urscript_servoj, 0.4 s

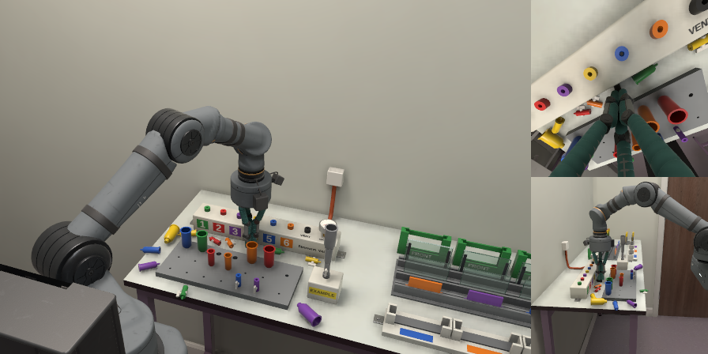R joints -56 78 51 68 -19 71 126, 579 -44 848, 0 1 -100, 20 -98 -1, 2. Torso joints 701. Base. Camera -390 -394 1641, 82 27 -50, 32 -95 2
servoj([-0.9799, 1.3664, 0.8984, 1.1952, -0.3349, 1.2335, 2.2065])
rq_move(251)
set_torso([0.701])
set_base([0.000, 0.000, 0.0000])

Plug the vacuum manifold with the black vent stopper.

servoj([-0.9673, 1.3827, 0.8955, 1.2064, -0.3345, 1.2255, 2.1817])
rq_move(254)
